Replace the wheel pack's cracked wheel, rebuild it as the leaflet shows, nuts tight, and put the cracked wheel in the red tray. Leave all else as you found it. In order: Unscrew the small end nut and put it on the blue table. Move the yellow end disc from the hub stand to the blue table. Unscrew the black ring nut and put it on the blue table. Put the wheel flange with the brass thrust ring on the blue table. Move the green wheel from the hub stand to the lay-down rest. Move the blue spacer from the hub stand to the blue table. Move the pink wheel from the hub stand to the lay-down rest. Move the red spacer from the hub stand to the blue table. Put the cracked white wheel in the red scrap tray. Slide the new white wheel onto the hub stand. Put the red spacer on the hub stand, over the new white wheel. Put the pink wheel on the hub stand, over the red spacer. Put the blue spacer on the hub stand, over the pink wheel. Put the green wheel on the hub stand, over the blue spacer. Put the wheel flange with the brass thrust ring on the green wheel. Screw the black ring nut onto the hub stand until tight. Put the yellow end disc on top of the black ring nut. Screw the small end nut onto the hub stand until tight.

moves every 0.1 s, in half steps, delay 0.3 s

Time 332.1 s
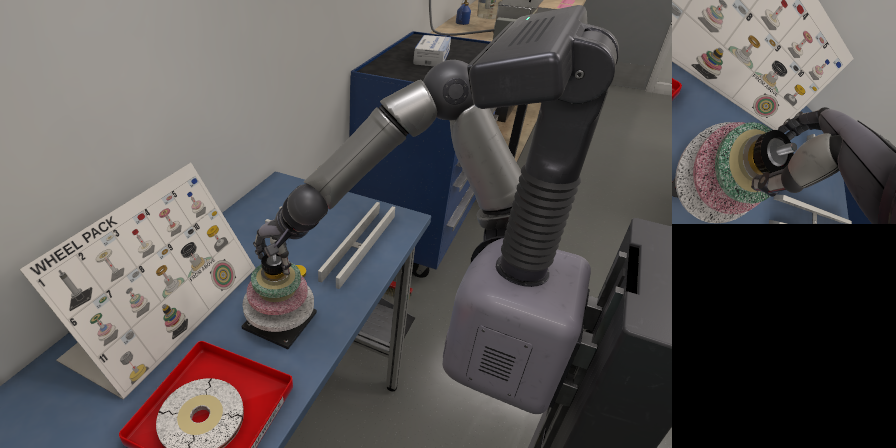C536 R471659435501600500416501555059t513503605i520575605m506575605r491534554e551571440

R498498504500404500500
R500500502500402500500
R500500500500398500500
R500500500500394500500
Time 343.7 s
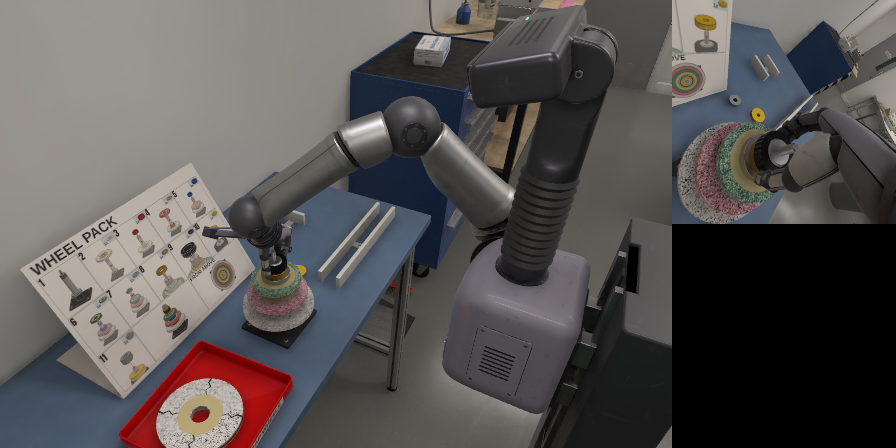C536 R470660436499600500517500598050t513507605i520570605m504570605r491536547e532577418

R502498498500362500500r500499505
R502498496500364500500r500499504e568494599
R502498496500376500500
R502500498498388500500e552538621
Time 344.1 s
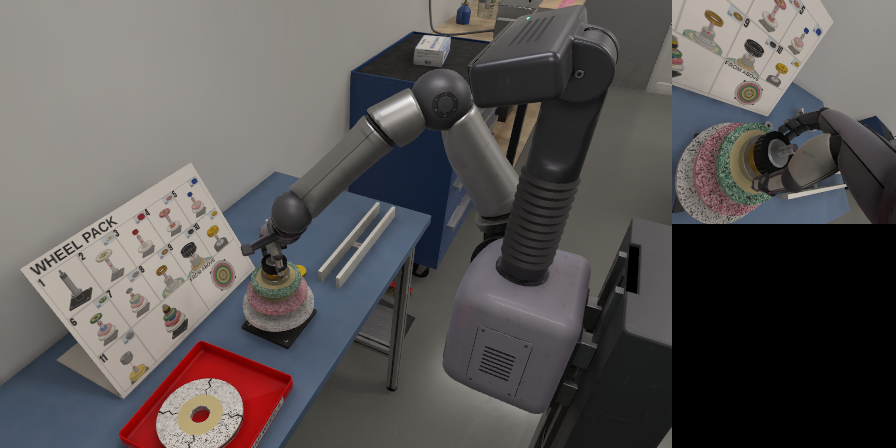C536 R470660436501600500438501579059t512503605i520575605m505575605r491534553e544570429

R500500500498398500500e547566634
R498500500500402502500
R498500502500404502500
R498498502500402502500
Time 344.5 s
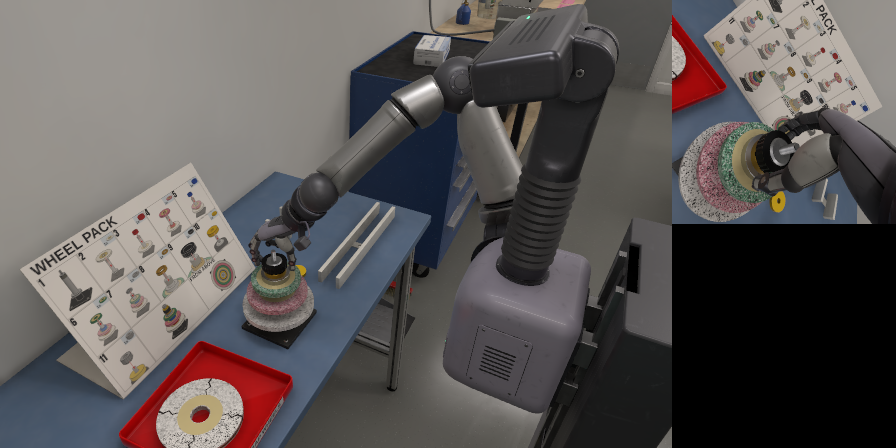C536 R471660435501600500401501516058t512503605i520574605m505575605r491533555e554575450

R500498502500398500500
R502500500500394500500
R500500498500384500500
R500500498500374502500e434578501
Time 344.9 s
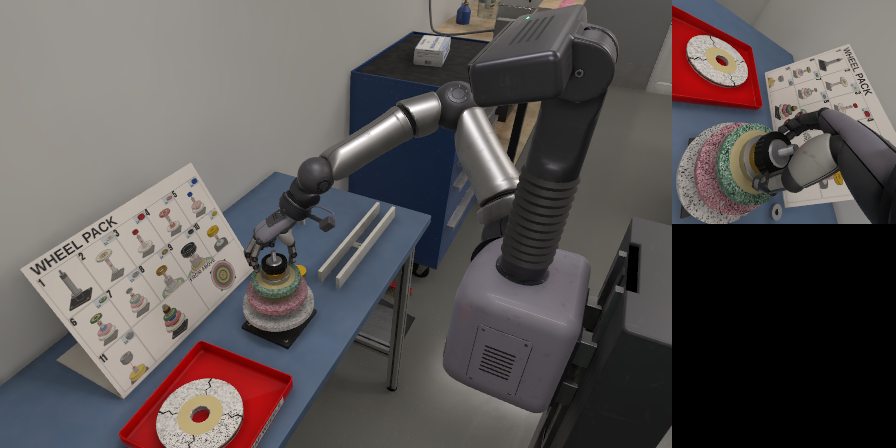C536 R470660435501600500410501457058t512503605i520574605m505575605r491533555e558596469

R500498496500364502500
R500498496498362500500
R500498496500360500500
R502500496500364500500
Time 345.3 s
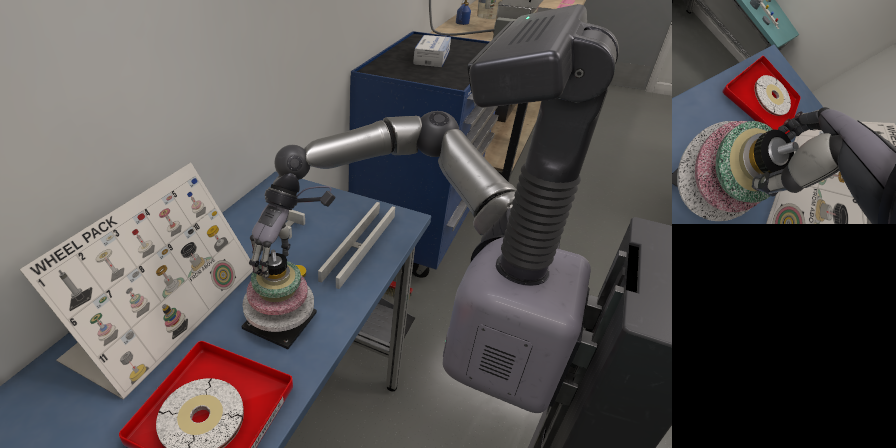C536 R470660436501600501465501406058t512503605i520574605m505575605r491533555e548610471

R502498496500400500500
R502498496500448500500
R502498498502482500500
hold
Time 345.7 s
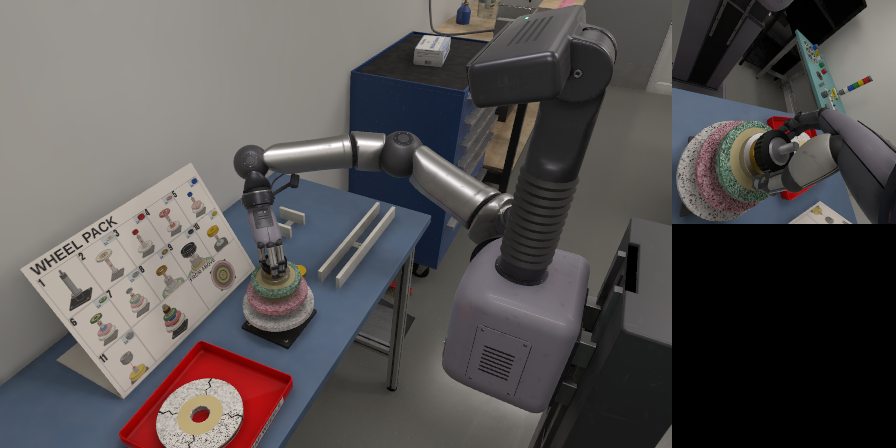C536 R470660435500600499543499410058t512503605i520574605m505575605r491533555e531614460

hold
R500498498504502500500t500501500i500498500m500498500
Rt500509500i500490500m500489500
R502498496502504500500t500510500i500489500m500488500
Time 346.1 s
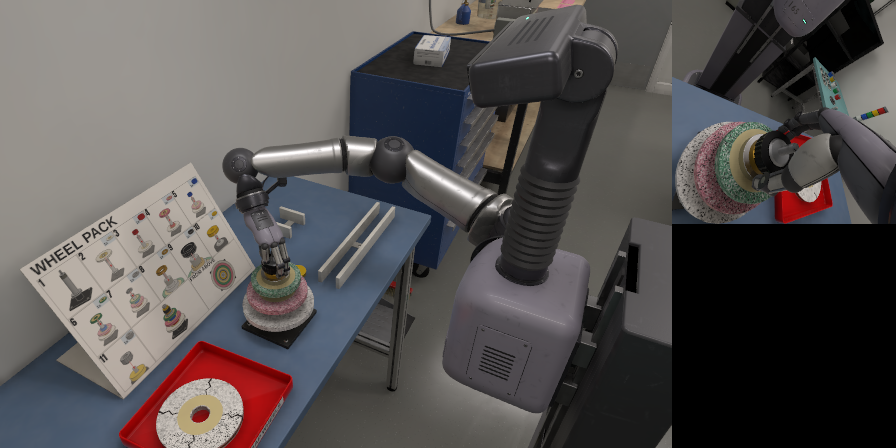C536 R471660435500600499551500414058t512503605i520574605m505575605r491533555e529614458

R502498496502508500500t500510500i500489500m500489500e505508508
R502498498500516500500t501505500i500497500m500497499e512504513
R500498500500530500500t502523496i499490498m499489496r500501498
R500498500500560500500t504540488i498482496m499482493r500500497
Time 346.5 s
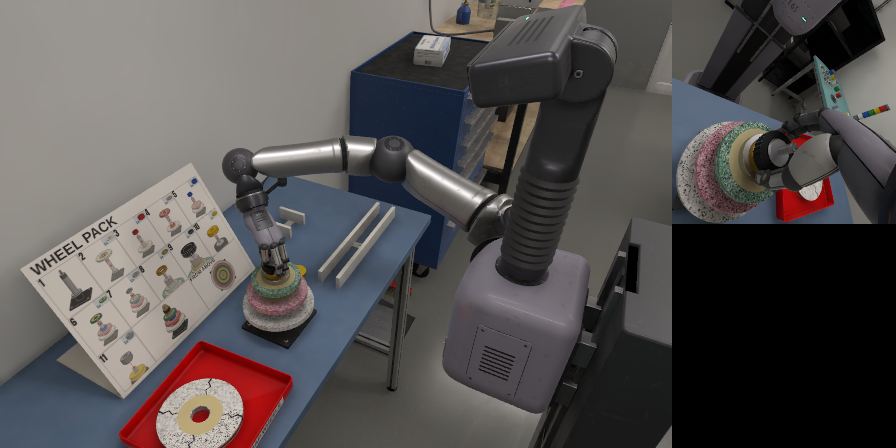C536 R471660435500600501548501412046t512508605i520567606m505567606r491533555e529614458

R500498500502592500500t505544484i498478494m499479492
R502498498500612502500t505544483i497475494m500477492r500500498e587482561
R502498498500618502500m500476492r500500498
R502498498500620502500r500500498
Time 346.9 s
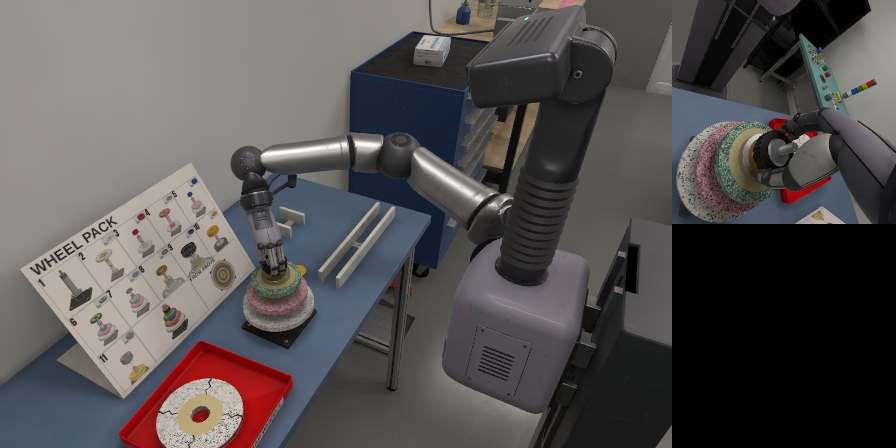C536 R470660435501600502517501401043t512511605i520567605m505567605r491534553e536613464

R502498498500620500500i498475493r500500498e581456525
R502498498498618500500
R502498498498616502500r500501498
R502496496500604502500e530408466
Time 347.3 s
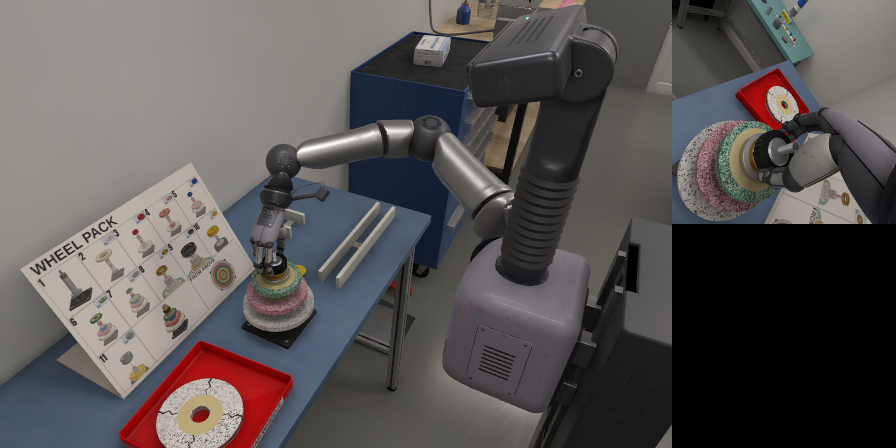C536 R470660436501600502445502416043t512511605i520567605m505567605r491534550e552607472

R502496496500590502500
R502496496500570500500t508543483i496476494r500501498
R502496498500556500500
R502496498500546500500
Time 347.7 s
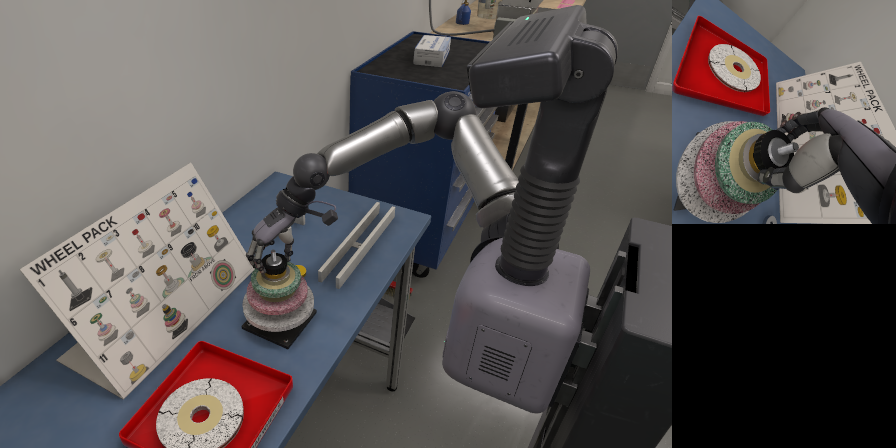C536 R470660435501600500405501468043t510511605i522566605m506566605r491535549e558593468

R502496496502542500500
R502496496502542500500
R502496496502542500500
R502496496502542500500e484464443
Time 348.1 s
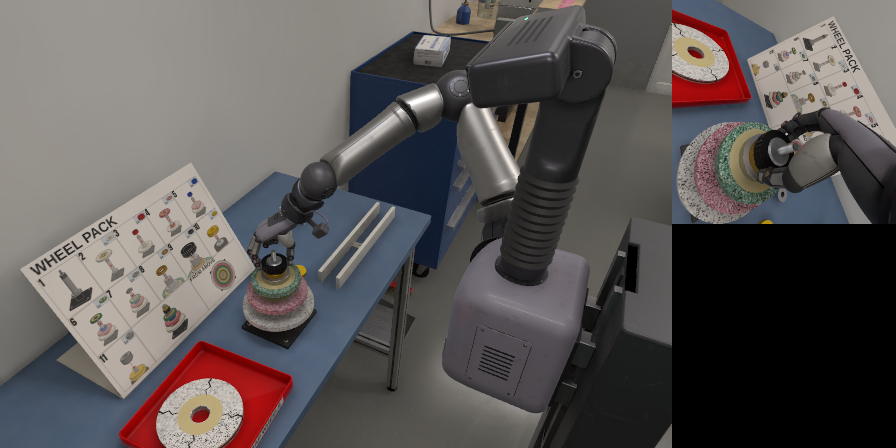C536 R470660436501600499400501499043t512511605i521566605m506566605r491536547e556580457

R502496496502542500500
R502496496502542500500
R502496496502542500500t508544482i497475493r500501500
R502496496502542500500
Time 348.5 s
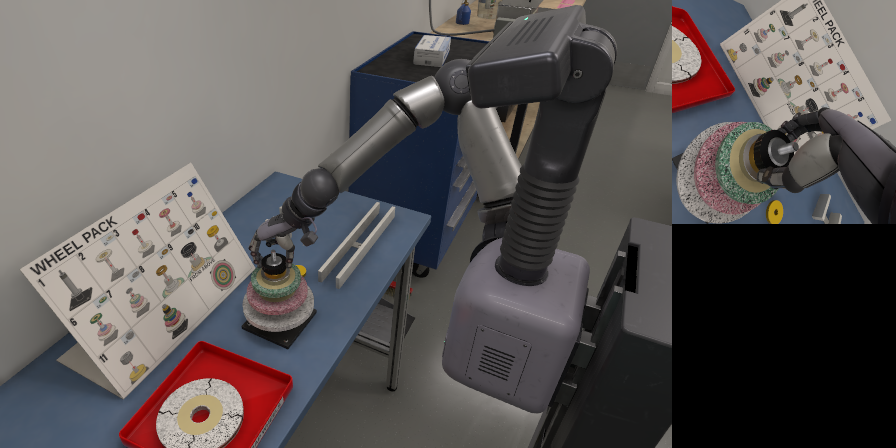C536 R470660436501600499403501525043t511511605i521566605m506567605r491536547e553574447

R502496498502542500500t510543483
R502496498500542500500
R502496498500544500500t512541485i496477494e480496466
R502496498502544500500t512540486m498477492
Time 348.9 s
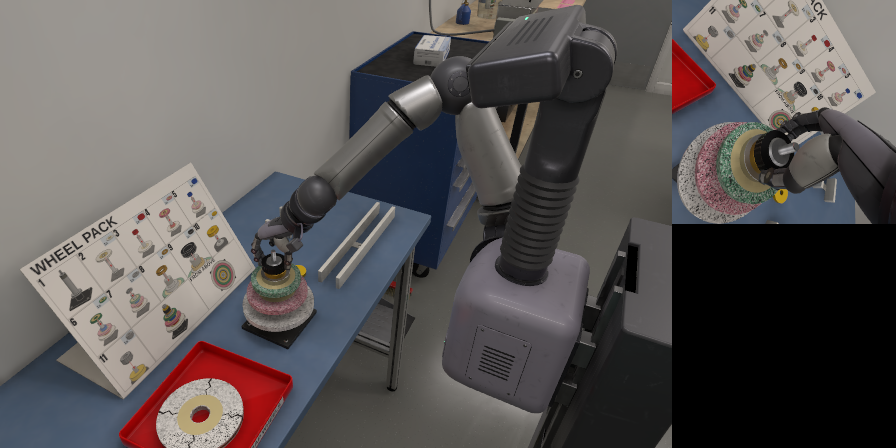C536 R470660435501600499413501549043t509511604i522566605m506567606r491536547e550570438

R502496498502544500500t513539486i495478494
R502496496502544500500t513538487i495479495m498478493
R502496498500542500500t515538488
R504496500500536498500
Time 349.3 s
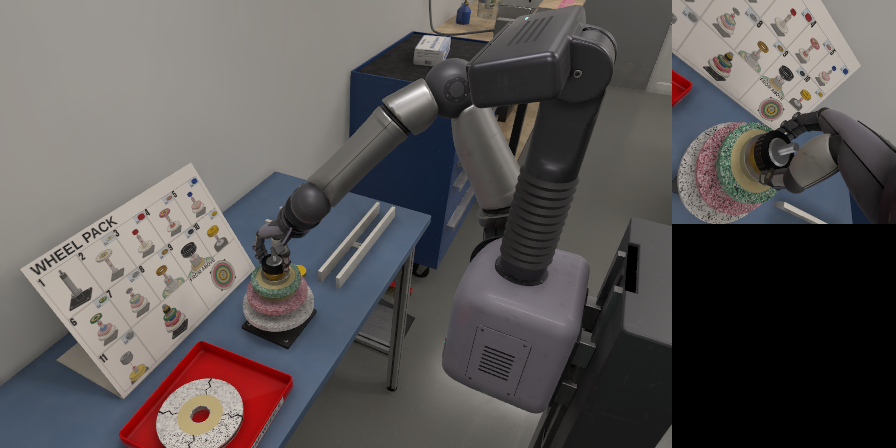C536 R470660435500600499428501569043t508511604i522566605m506567606r491536547e546570432

R508496501500526498500t510540486i497480495m499476492
R510496503502520500500
R510498503502520500500t511539486
R510498503502520500500t512538487i496481495m497476492e492504497
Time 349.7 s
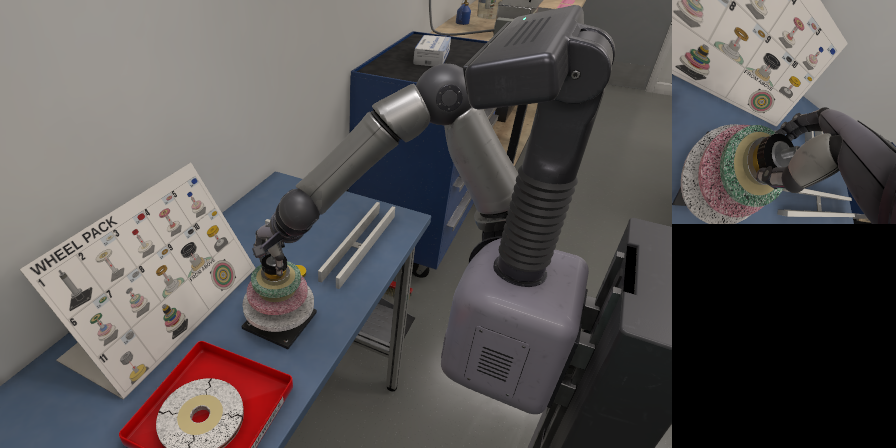C536 R469660435500600498443501582042t512511604i521564605m506568606r491536547e543570427

R504498500500498500500e500500502
Rt500534488i497482495m497477492
Rt493531489
hold
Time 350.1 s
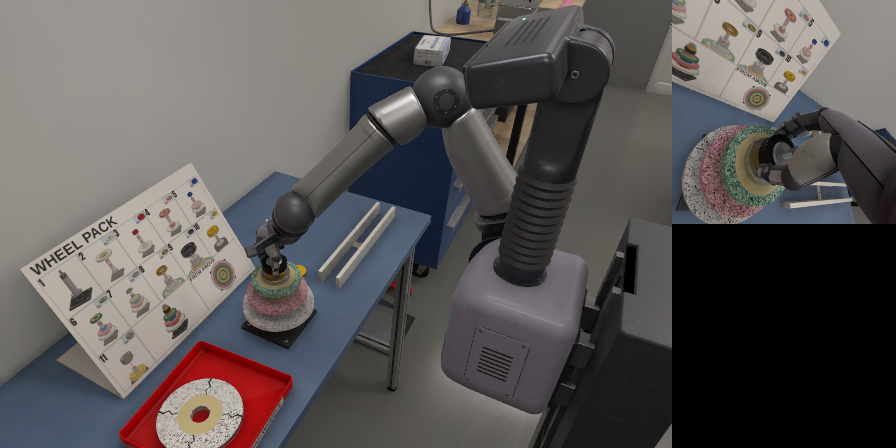C536 R469660434499600499448501586036t521516604i520563605m506568606r491536547e542570426

Rt492531489
R504498500500500500500t492531489i498485496m500478493
hold
Rt492531489
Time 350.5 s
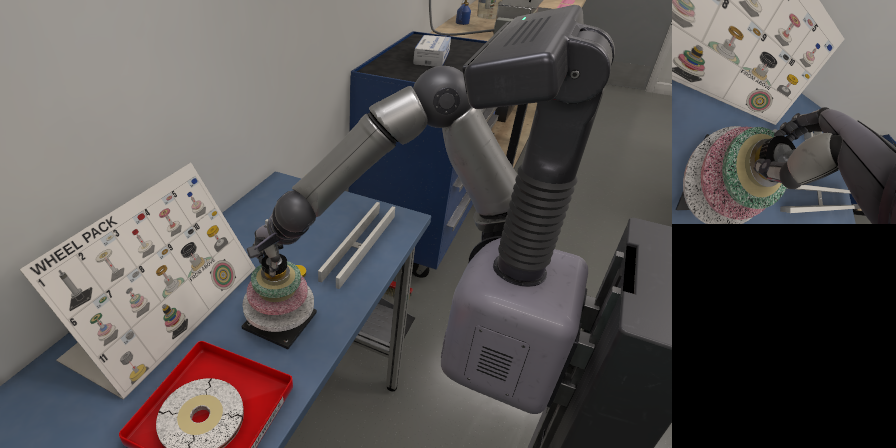C536 R468660434499600498445501584036t520516604i521562605m505568606r491536547e543570426

hold
R502498500500500500500t491531489
hold
hold
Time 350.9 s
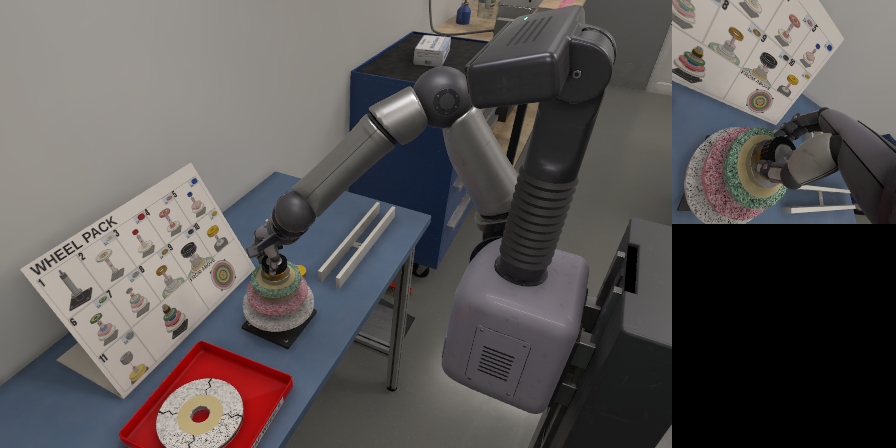C536 R468660434499600498445501584036t519516604i521561605m504568606r491536547e542570426

R506498501
hold
Rt495522494i499492498m501484496
R513498505t498507499i500498500m500495499
R517496506502498498500t500499500i500501500m500501500
Rt500498500i500502500m499502500
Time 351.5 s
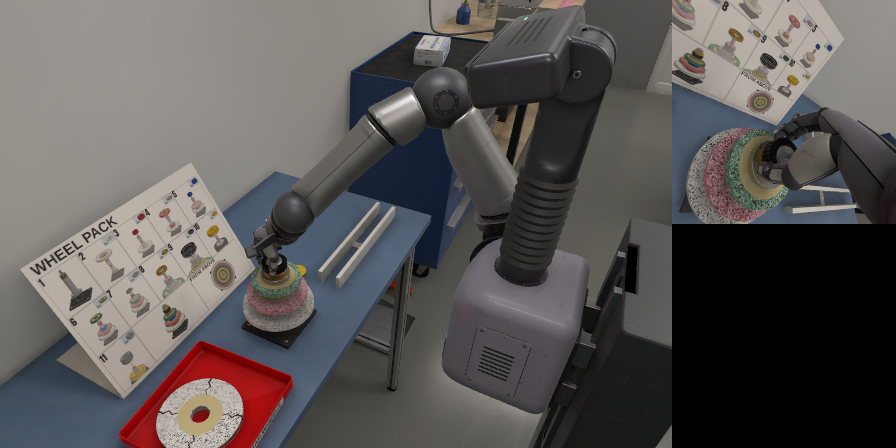C536 R468660434498600498446501584035t516516604i521560604m505568606r491536547e542571426

Rt498497500i499502500m499503500
Rt498496500i499502500m500503500
Rt496488499i498510500m500510499r500499504
Rt495488499i498511500m501509499
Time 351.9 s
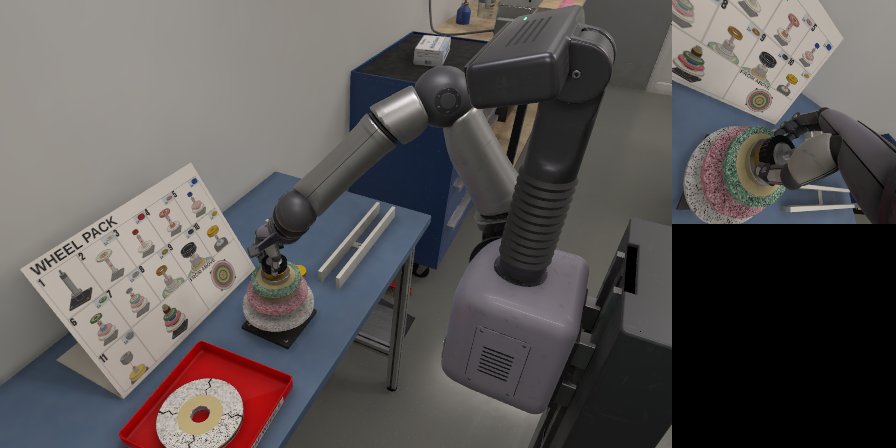C536 R469659434499600498445501584043t518512604i522565605m504571606r491536547e543570426

Rt496493500i498511500m501504500r500499504
Rt498500500i499503500m501497500r500499504
Ri500499500m500495500r500499504
Rr500499504
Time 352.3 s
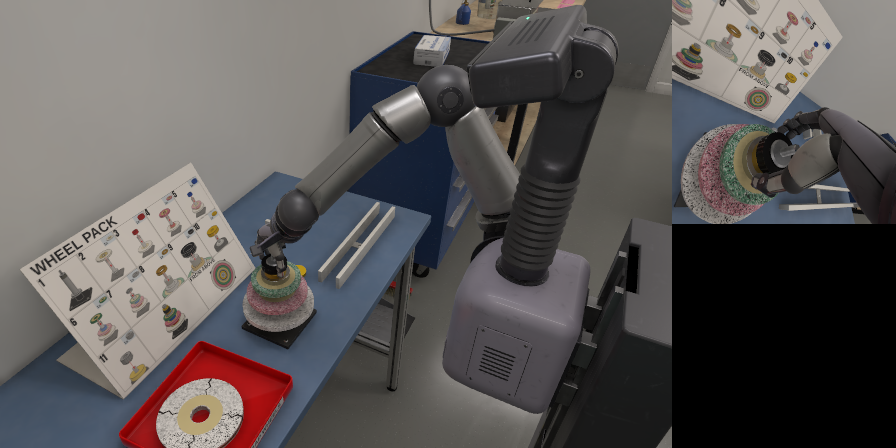C536 R470659435499600498445501584064t513501604i520576605m505580605r491535551e543570426

R502500498500496500500i500498500
R504500500502478500500i500499500
R506498501502460500500
R506498501502446500500
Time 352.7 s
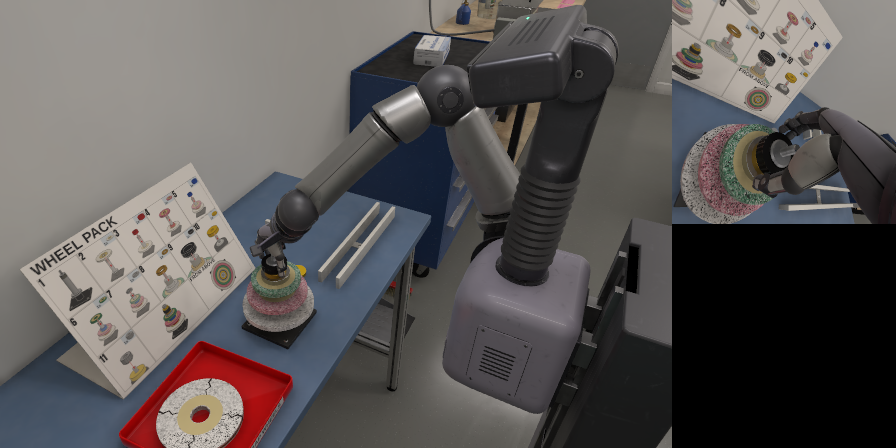C536 R470660435499600498445501583059t512504604i520575605m505575605r491534555e543570426

R506498501502442500500e531498547
R506498501502442500500
R506498501502446500500
R506498501502464500500
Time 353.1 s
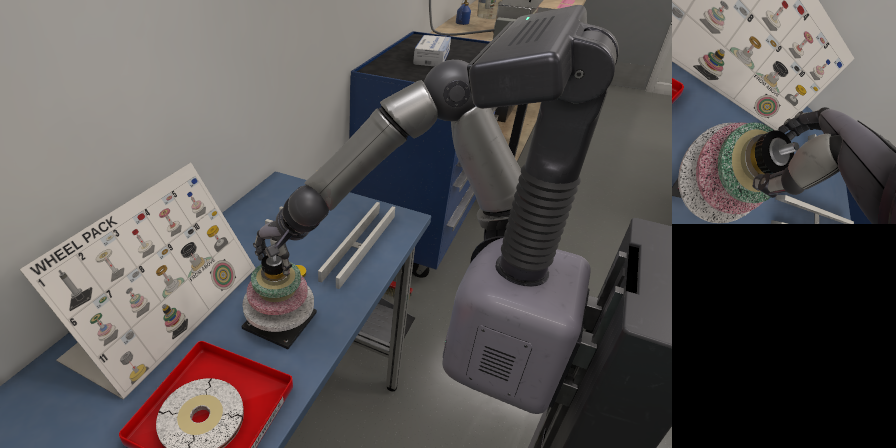C536 R471659435500600500423500564058t512504604i520575605m505575605r491534555e547569431

hold
hold
hold
R496500496t500506500i500494500m500495500
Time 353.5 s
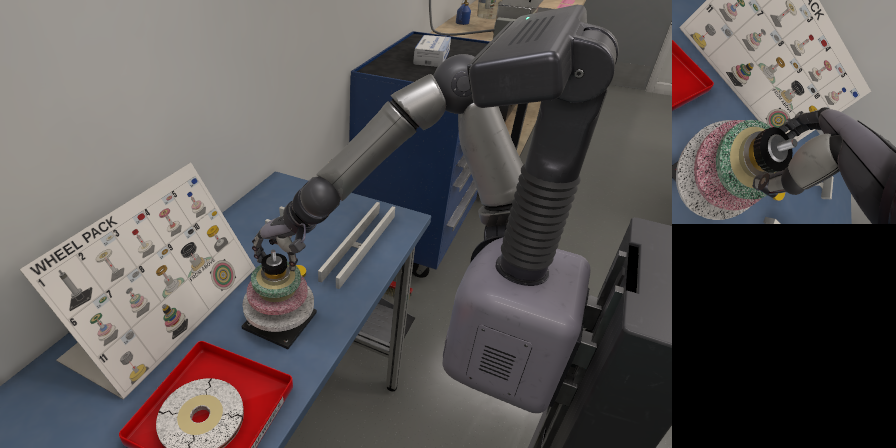C536 R472659436500600501410499543058t512504604i520575605m505575605r491534555e551569438

R494502497498502498500t500513500i500487500m500488500
R494502497t500513500m500488500
R493502495t500503500i500499500m500499500
Rt502516498i499494499m500495498r500500498
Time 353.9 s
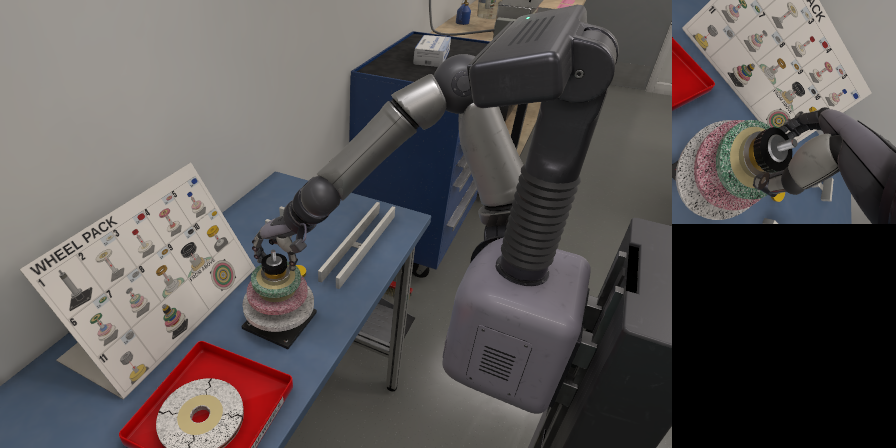C536 R471659436500600501410500543050t512509604i520571605m505571605r491534555e551570438

Rt503534491i499486498m500487496
Rt505543484i499479496m500480494r500500497
R498500496500502500500
Rt506543482i498475494m500477492r500500498
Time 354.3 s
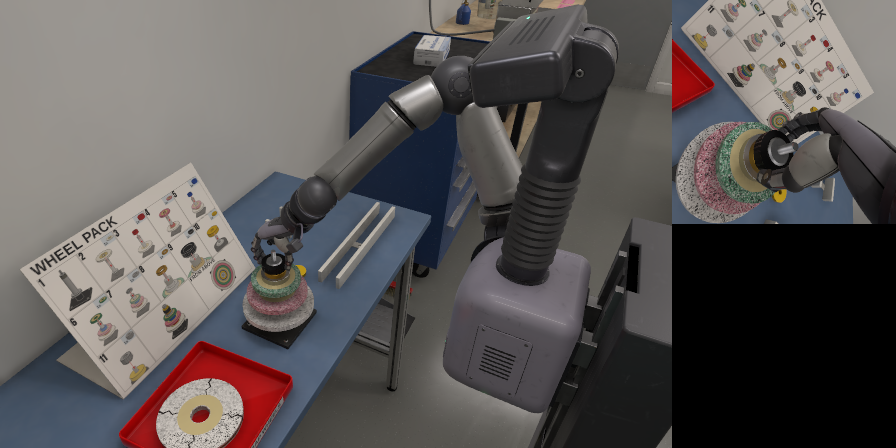C536 R471660435501600500410501544044t511512604i519569605m505568605r491534554e550570438

R496500496500506500500r500500498
R496500496500512500500t506543482m500477493r500500498
R498500496500518500500r500500498
R498500496500520500500
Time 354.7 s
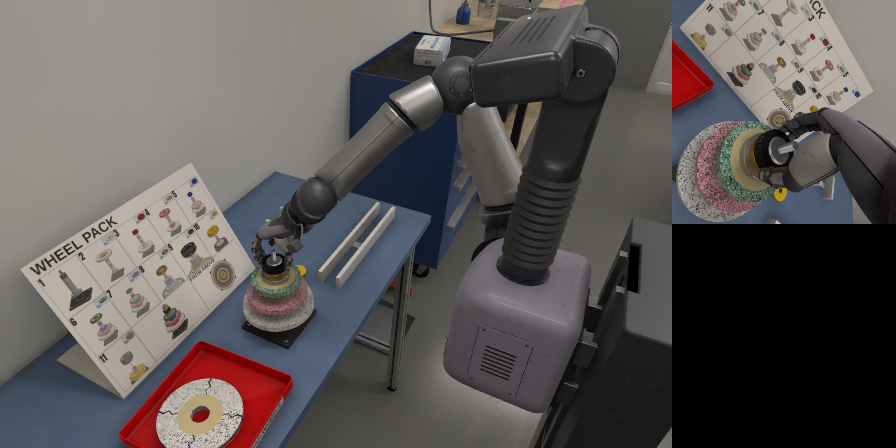C536 R471660435501600500411501545043t511513604i520568605m505568605r491534552e550570438

R498500496500522502500t509544482i497476495r500501498
R498500498500522502500
R498500498500522500500
R500500498500524500500t514544482r500501498e488502487
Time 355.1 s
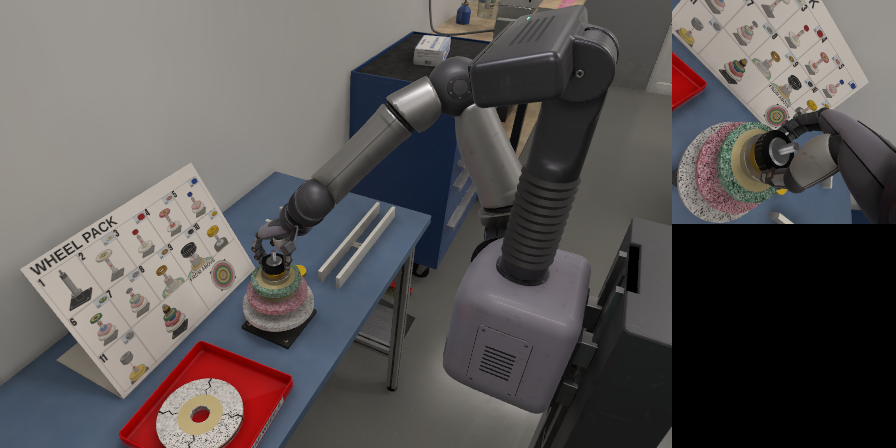C536 R471660435500600500417501555042t507513604i521567605m505568605r491534550e548569434

R500500498500524500500
R500500500500524500500t517540484i496480495m498478493
R500500500500524500500t519537487i496481496m498480494
R500500500500526500500t521535489i496483497m498482495
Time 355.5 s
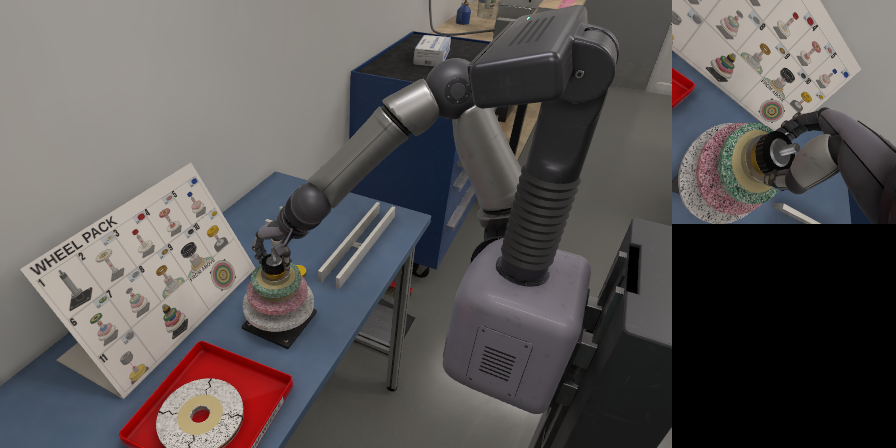C536 R470660435500600499425500566041t503513603i522566605m506568605r491536547e547569431

R500500498500526498500t522533490i496484497
R500498496500526498500t522532490m499484496
R498500496500526500500t523531491i495484497
R497498494500526500500m500486496
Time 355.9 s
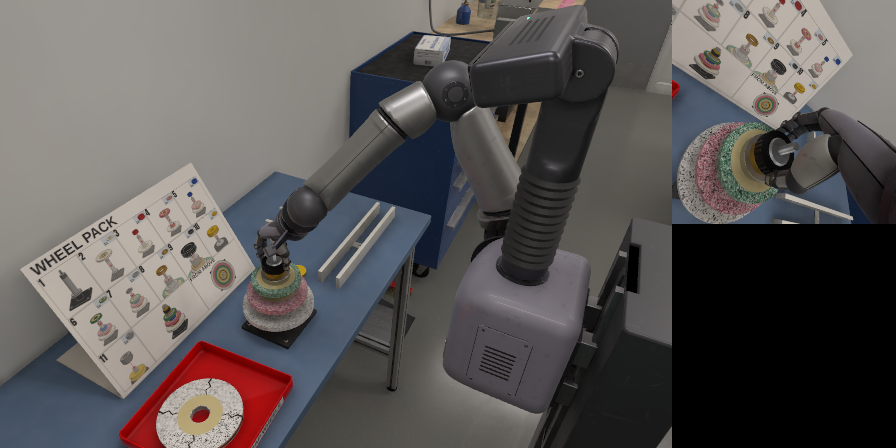C536 R471660435500600499434500575041t503514603i522567605m505568605r491536547e545569428

R493498491500524500500t521541483i496477495m500484495
R489500489500524500500t520543480i498475493m500483494
R489498489500524500500t520543480
R489498489500526502500i497474493
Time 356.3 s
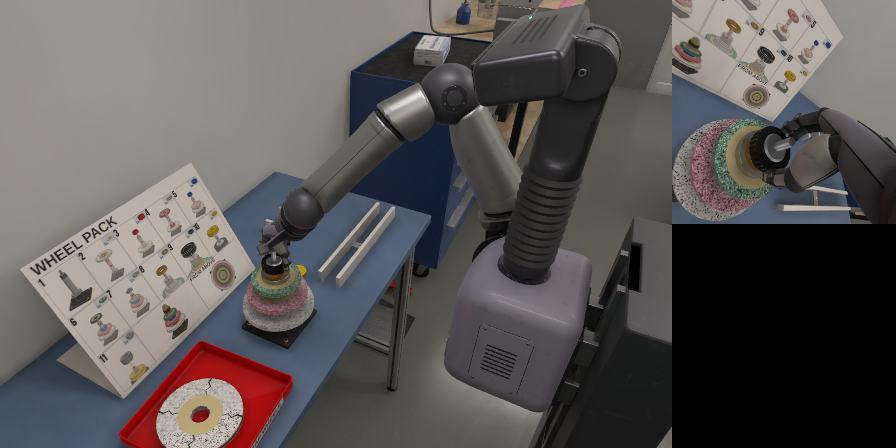C536 R472660436501600499446501584039t507515604i519568605m504564604r491536547e543570426

R487498489500524502500
R487498487t511537486i498478496m501485495
R483498488498508502500t509530490i500482497m502491497e492506503
R481498488t509521494i501486498m502494498
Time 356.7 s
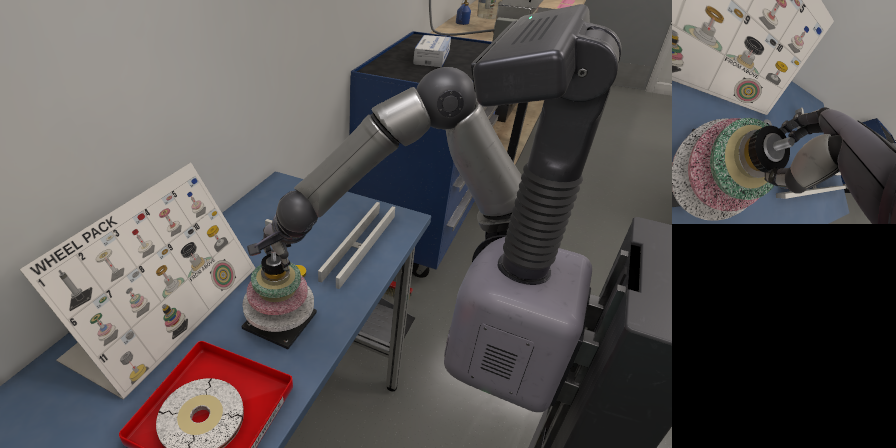C536 R473660437501600500458500591034t505517603i518567605m503560604r491536547e541570423

Rt510515497i500489498m502497499
Rt510510499i500491499m501499500
R494502497500500500500
hold
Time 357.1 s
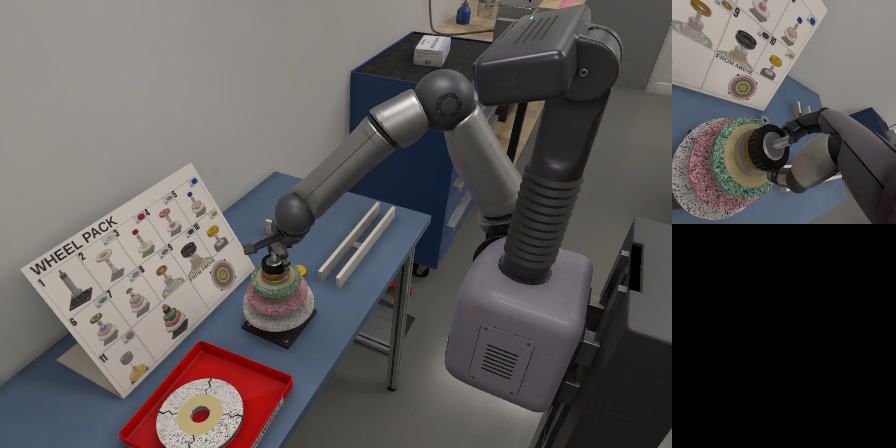C536 R473660436500600500462500593034t503518603i519568605m504562604r491536547e541571423

Ri501491499
hold
R498500498500500500500
hold
hold
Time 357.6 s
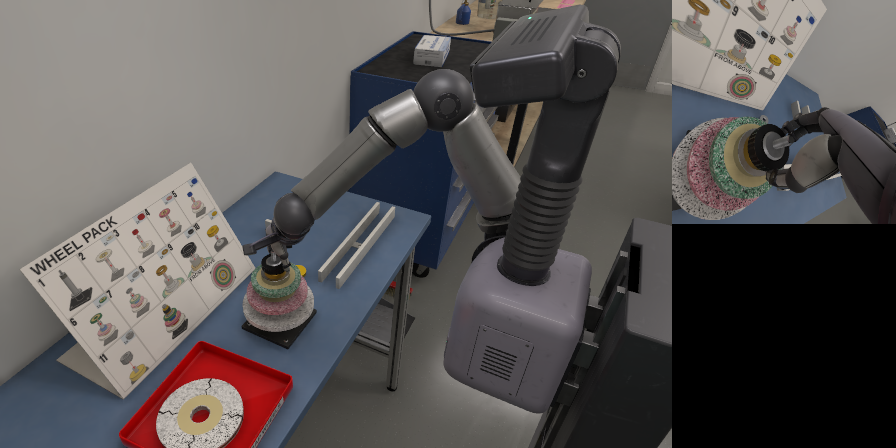C536 R473660437501600500463500593035t504517603i519568605m505562604r491536547e541570423

Rt506512499
R498500498500500500500
hold
hold
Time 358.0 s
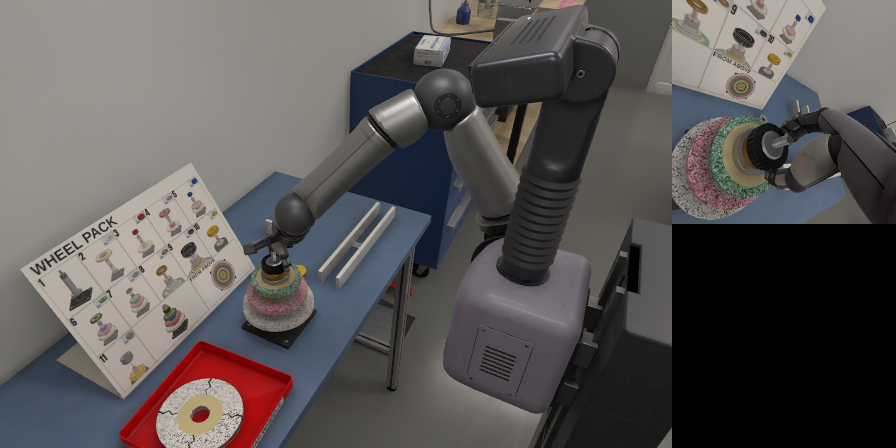C536 R473660437501600500464500593034t506517604i521567605m505561604r491536547e541570423

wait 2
Rt503506499i499495500
Rt500501500i500499500m500501500
Rt500499500i500501500m500502500
Rt500497500i500503500m500503500
Rt501496500i500504500m500504500
Rt502491500i500507500m500508500r500499502
Rt506489501m500509501r500499504
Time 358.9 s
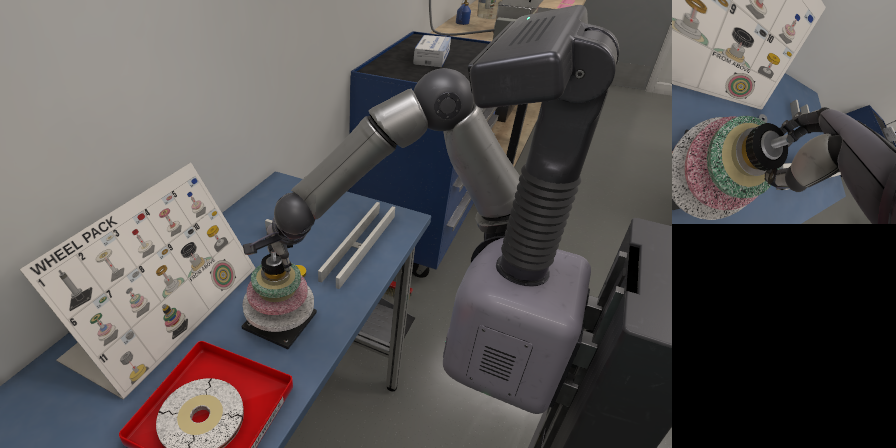C536 R473660437501600500464500593038t505515604i521569605m505563604r491536547e541570423

Rt506491501i500502500r500498505
Rt505496501i499499500m500504501r500499505
Rt503500500r500499505
R496498496
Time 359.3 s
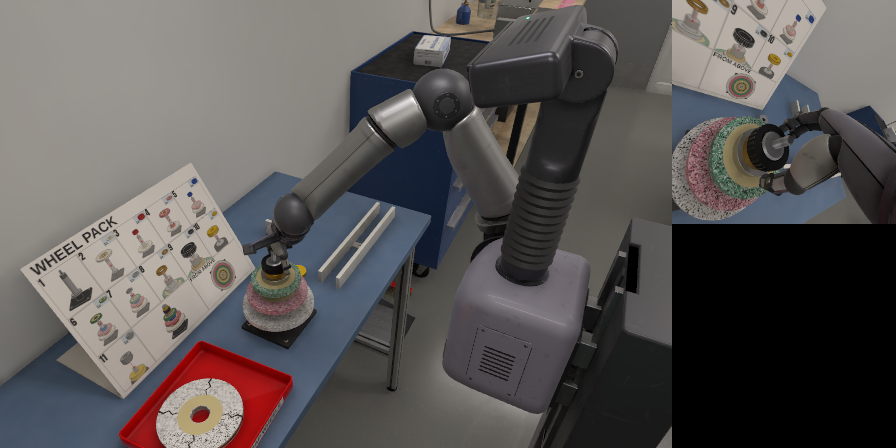C536 R473660437501600500464500593056t509505604i521575605m505572605r491535550e541570423

R487496491498496502500
R483496488
hold
R495498494500492500500
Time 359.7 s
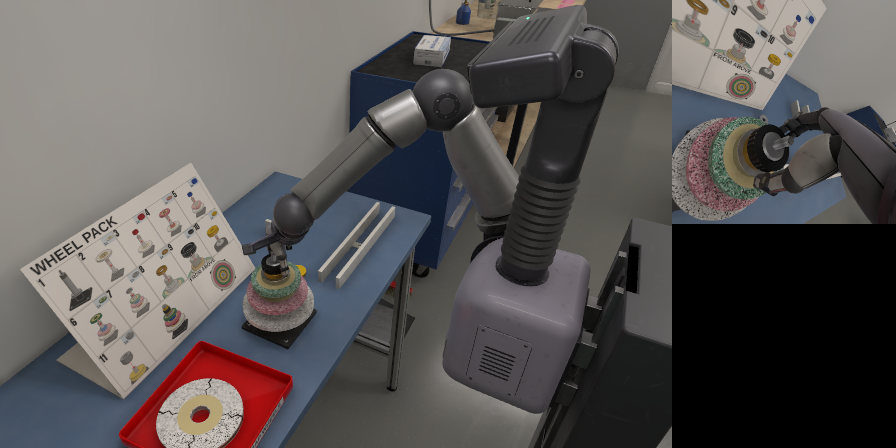C536 R472660436501600500463500593056t512505604i520574605m505573606r491534555e541570423

R500500498500476500500
R500500498500462500500
R502498500500454500500
R502498498500460500500e521494528
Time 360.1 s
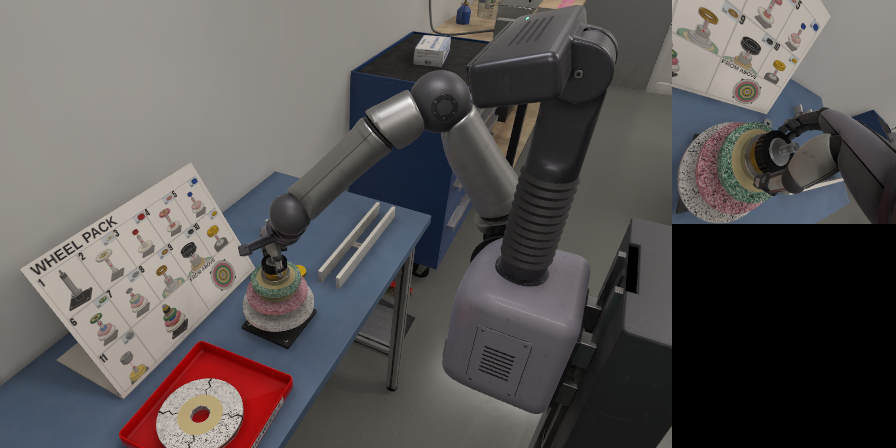C536 R470660435500600500457500590056t512505604i520574605m505573606r491534555e541571424

R502498498500476500500
R500500498
hold
hold
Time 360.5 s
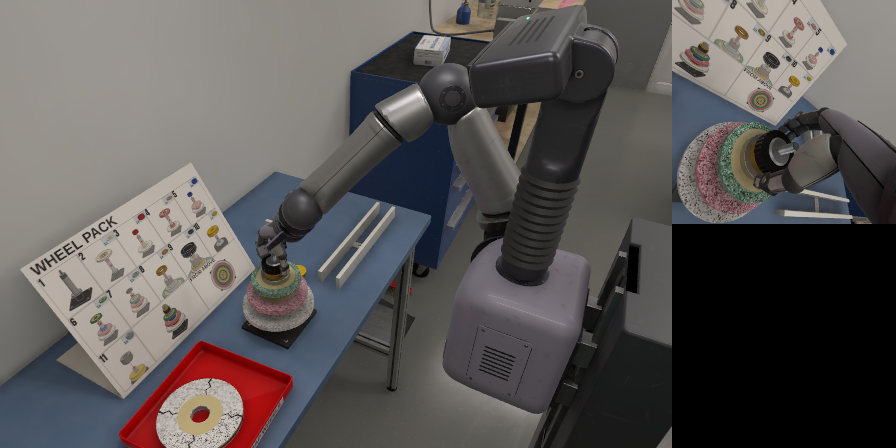C536 R471660435500600500437501577056t512505604i520574605m505573606r491534555e544569428

hold
Rt501508500i500492500m500492500
Rt501512500i500488500m500488500
Rt500512500i500488500
Rt500510499i500496500m500496498
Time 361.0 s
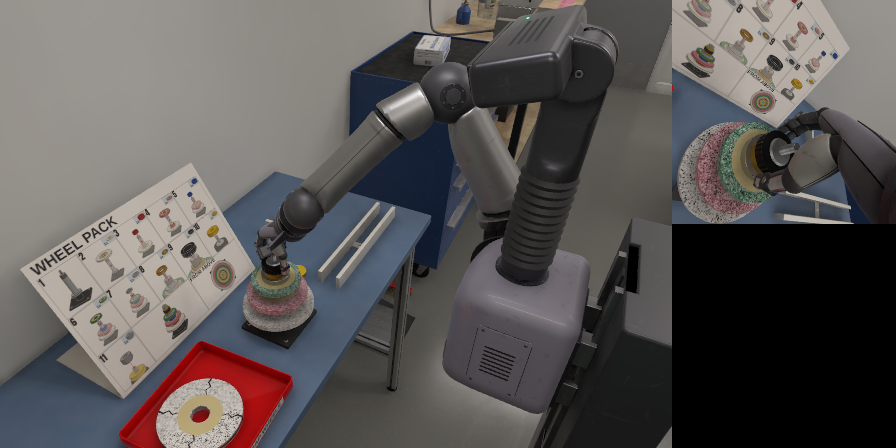C536 R470660435500600500436501577055t512505604i520574605m505573606r491534555e544569428

Rt502528494i499489498m500489496r500500498
Rt504542485i498481496m500481493
R500498498500502500500t504542484i498479495m500479493r500500497
Rt505544482i497476494m499475491
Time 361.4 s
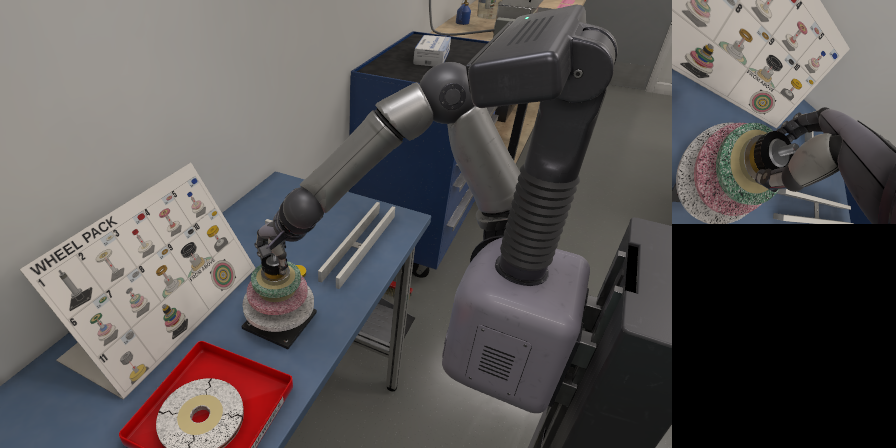C536 R470660435500600500436501577046t512510605i520568606m505568606r491534555e544569428

R500498500500504500500r500500498
R500498500500506500500i497476494r500500498
R502498500500512500500m500475492r500500498
R502498500500516500500
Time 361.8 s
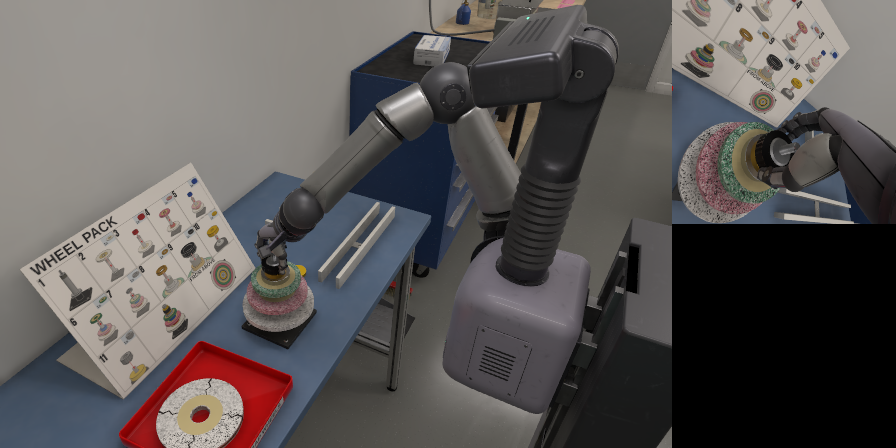C536 R470660435500600499437501577043t512512605i520568605m505569605r491534552e544569428

R502498500500520500500r500501498
R502498500502520500500
R502498500502516500500
R502498502500512500500t511543482r500501498
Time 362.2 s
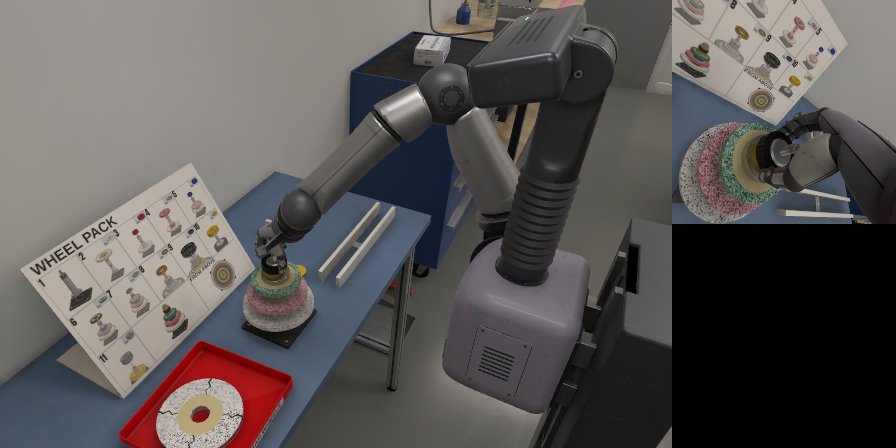C536 R470660435500600499442501581043t510512604i521567605m504569605r491534550e543570426

R504498502500510500500
R504498502500508500500
R504498502500508500500
R504498502500510500500t513543481i495476494r500501499
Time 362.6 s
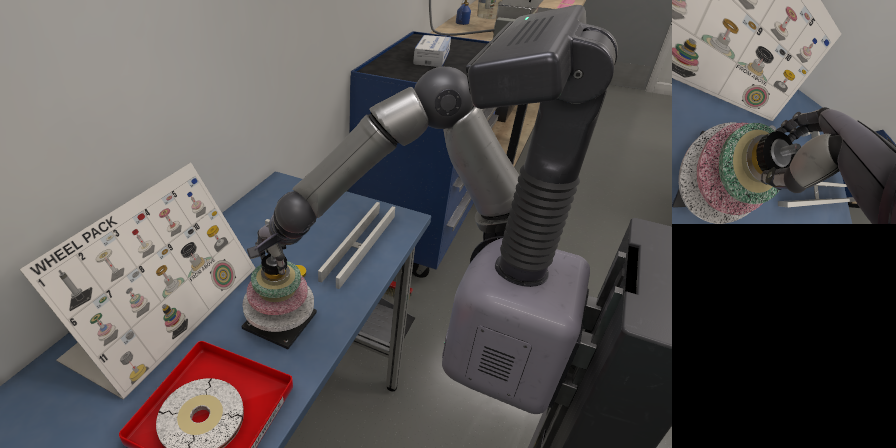C536 R470660435500600499449501586042t507513604i522567605m504569605r491535548e542570425

R504498502500510500500
R502498500500510500500t514544481
R502498498500510500500
hold
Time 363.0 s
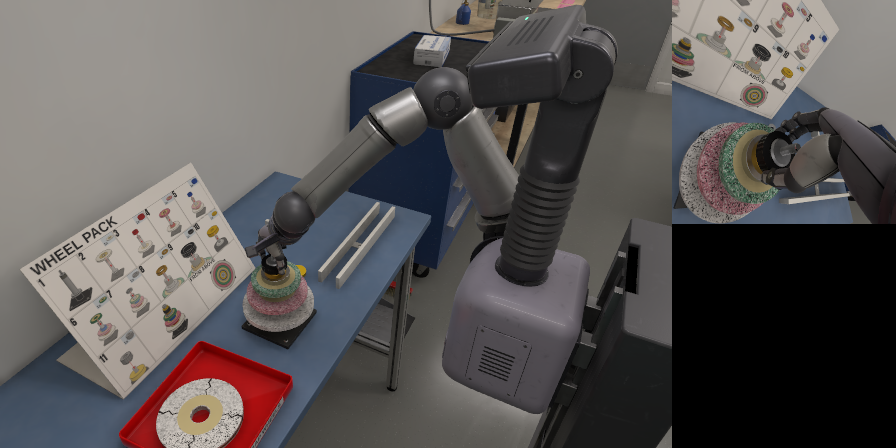C536 R470660435500600499452501588042t508513604i521567605m504568605r491536547e542570424

R502498498500508500500t515544481
R500498498500510500500
R500498498500510500500
R500498498500510500500
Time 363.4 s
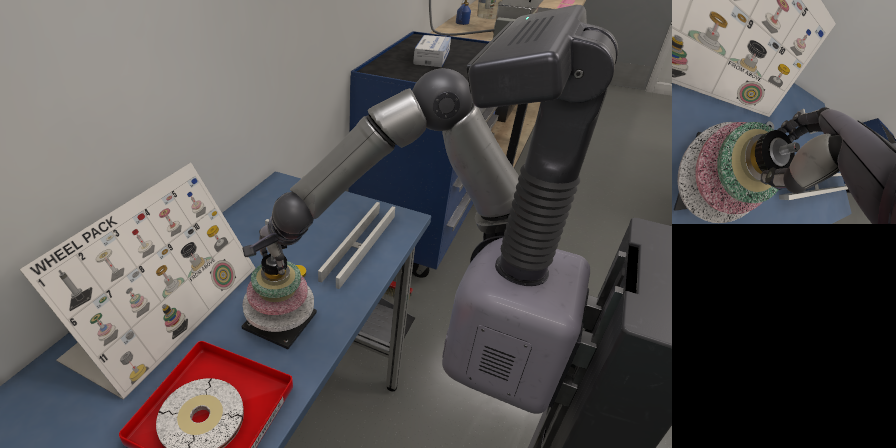C536 R470660435500600499455501589042t508513604i521567605m504568605r491536546e541570423

R500498498500510500500t516544481m500477492
R500498498500510500500
R500498498500510500500t517543481
R500498498500498500500
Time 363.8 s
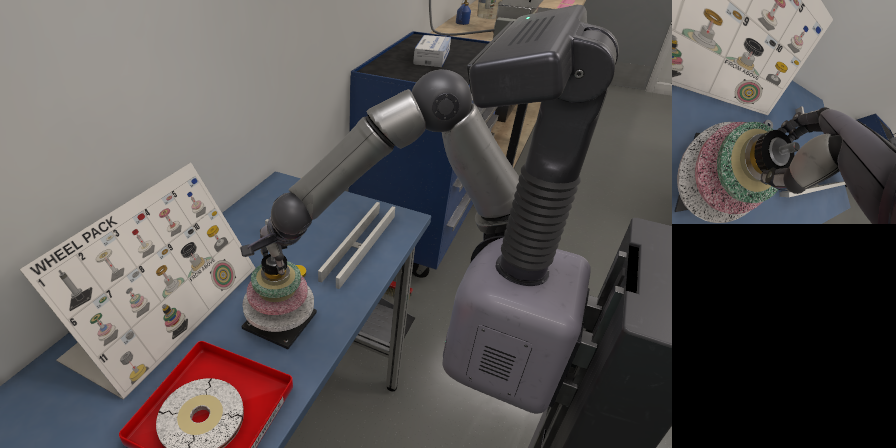C536 R470660435500600499459501591042t508513604i521567605m504567605r491536546e540571423

hold
Rt518543481
hold
hold
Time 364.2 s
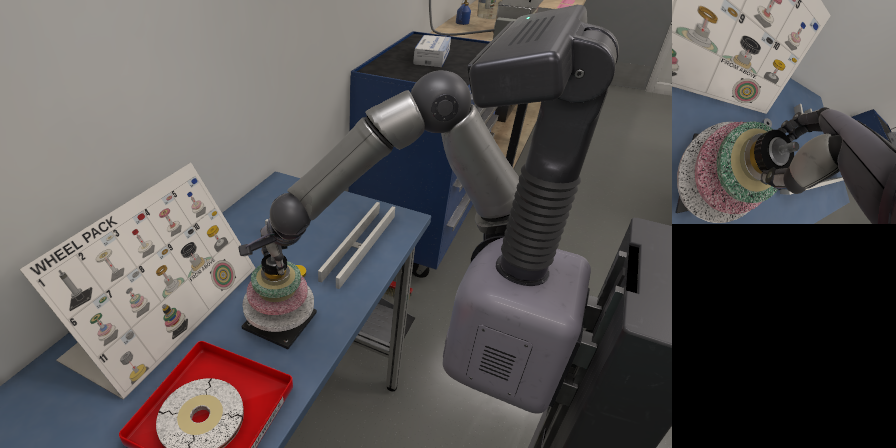C536 R471660435500600499459501591042t508513604i521567605m505567605r491536546e541570423

Rt512528493i497485498m500486497
Rt502505500i499497500m500497500
Rt500499500i500501500m500501500
Rt500498500i500502500m500502500
Rt501497500i500504500m500503500
Rt502494499i500506500m500506500r500499501
